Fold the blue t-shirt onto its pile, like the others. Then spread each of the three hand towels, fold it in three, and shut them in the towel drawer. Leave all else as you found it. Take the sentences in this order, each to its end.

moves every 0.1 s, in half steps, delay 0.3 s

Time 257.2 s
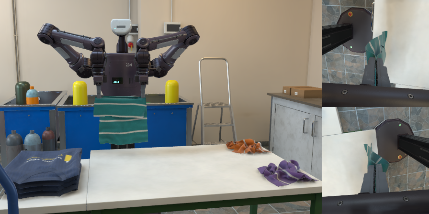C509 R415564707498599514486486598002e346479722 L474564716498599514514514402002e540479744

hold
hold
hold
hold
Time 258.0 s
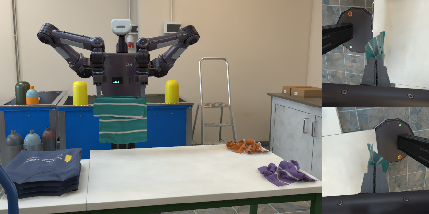C509 R415564707498599514486486598002e346479723 L474564716498599514514514402002e540479744

hold
hold
hold
hold
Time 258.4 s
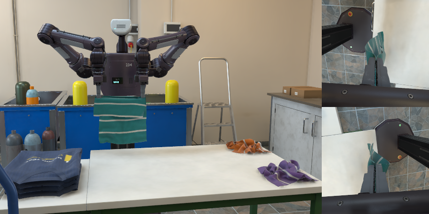C509 R415564707498599514486486598002e346479723 L474564716498599514514514402002e540479744

hold
hold
hold
hold
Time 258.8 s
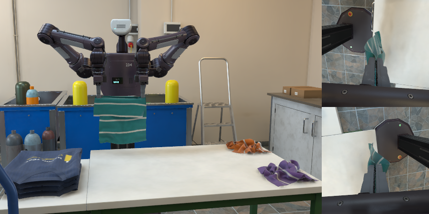C509 R415564707498599514486486598002e346479723 L474564716498599514514514402002e540479744

hold
hold
hold
hold
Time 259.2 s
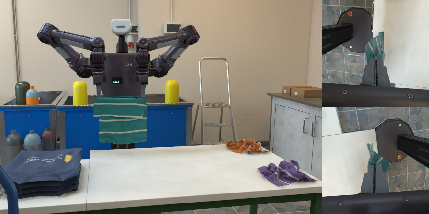C509 R415564707498599514486486598002e346479723 L474564716498599514514514402002e540479744

hold
hold
hold
hold
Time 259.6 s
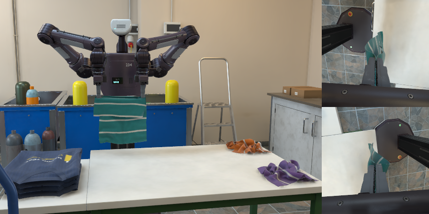C509 R415564707498599514486486598002e346479723 L474564716498599514514514402002e540479744

hold
hold
hold
hold
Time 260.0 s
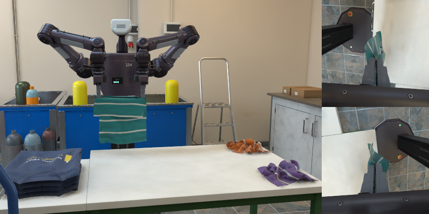C509 R415564707498599514486486598002e346479723 L474564716498599514514514402002e540479744

hold
hold
R500510508 L500508510
R497520516 L497520516
